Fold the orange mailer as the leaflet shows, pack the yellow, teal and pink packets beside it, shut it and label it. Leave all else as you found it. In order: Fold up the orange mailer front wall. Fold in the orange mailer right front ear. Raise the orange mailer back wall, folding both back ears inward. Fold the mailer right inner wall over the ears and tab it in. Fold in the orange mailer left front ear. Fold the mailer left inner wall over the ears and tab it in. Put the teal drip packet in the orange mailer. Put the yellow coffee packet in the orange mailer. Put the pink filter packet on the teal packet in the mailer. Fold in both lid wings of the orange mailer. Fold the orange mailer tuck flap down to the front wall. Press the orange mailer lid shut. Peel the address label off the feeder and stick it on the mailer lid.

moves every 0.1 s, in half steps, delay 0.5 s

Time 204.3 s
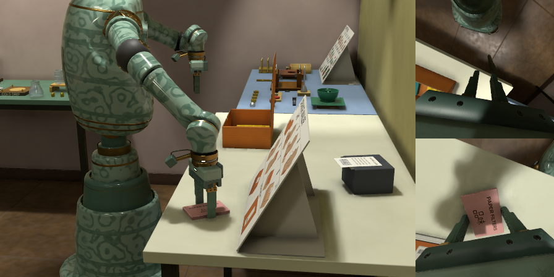C517 R490652585500600500464500593070e446557625 L487621801500600500491500600026e471581870

R501418511500502500500
R505424541500504500500
R512450576500508500500
R517472597502510501500
R518484602502510501500
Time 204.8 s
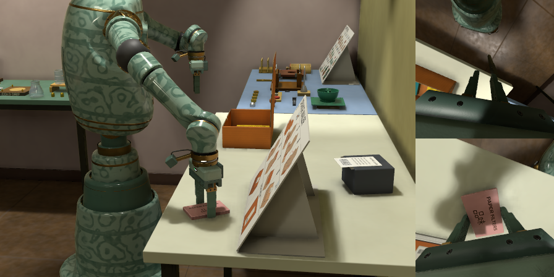C517 R491648586500600500464500593068e444555625 L487621801500600500491500600026e471581870

R518488605503510500500
R517488607503510500500e493500499
R518490608502510501500
R518490608500510500500
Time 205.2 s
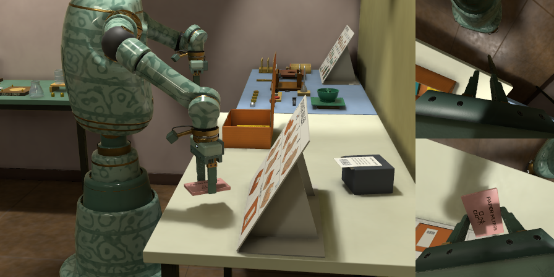C517 R492637597500600499468501595068e435546623 L487621801500600500491500600026e471581870

R518488608502510501500
R518488605503510500500
R518490605503510500500
R518490605500510500500
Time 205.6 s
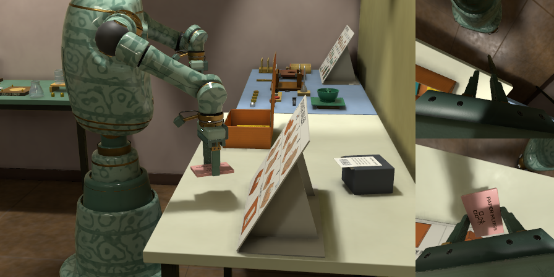C517 R497634622500600500476500597068e433546623 L487621801500600500491500600026e471581870

R517488607500510500500
R517488607502510501500
R518488605502510501500
R518488605502510501500
